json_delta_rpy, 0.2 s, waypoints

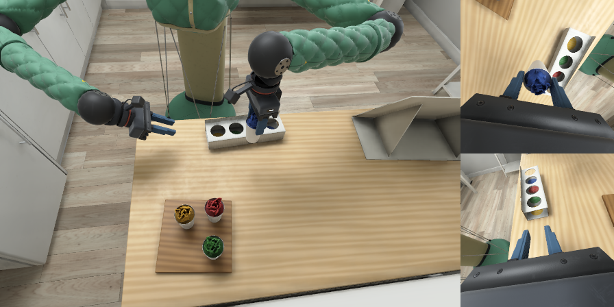R 711 129 103, -32 75 -57, 92 40 0, 30. L 713 385 203, 1 1 -100, -89 -46 -1, 52. Camera 1150 371 724, -53 -6 -85, -19 98 5

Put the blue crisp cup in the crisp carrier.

{"right": {"position": {"x": 0.0, "y": -0.6, "z": -0.1}, "rotation": {"roll": -0.2, "pitch": 0.2, "yaw": 0.1}}, "left": {"position": {"x": -92.3, "y": 40.4, "z": -11.9}, "rotation": {"roll": -0.3, "pitch": 0.7, "yaw": 0.1}, "grip": 0.43}}
